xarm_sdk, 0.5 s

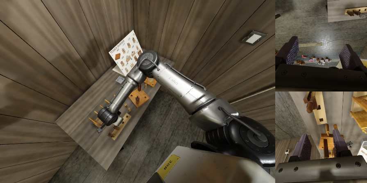R 388 -14 1015, 3 -14 -99, 97 26 0, 51. L 352 380 1467, 0 0 -100, 0 -100 0, 94. Base. Head -40 63. Camera 208 -41 1653, 35 -29 -89, -65 -76 0
right.set_servo_cartesian([387.8, -14.1, 1014.6, -179.9, 8.1, 105.0])
right.set_gripper_position(458)
left.set_servo_cartesian([351.8, 380.3, 1466.6, -180.0, 0.0, 0.0])
left.set_gripper_position(850)
base.move(0.0, 0.0, 0.0)
head.move(-40.2, 62.9)

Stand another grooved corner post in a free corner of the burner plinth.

right.set_servo_cartesian([365.8, 34.8, 1012.9, -179.7, 7.8, 106.5])
left.set_servo_cartesian([351.8, 380.3, 1466.5, -180.0, 0.0, 0.0])
head.move(-40.1, 62.9)
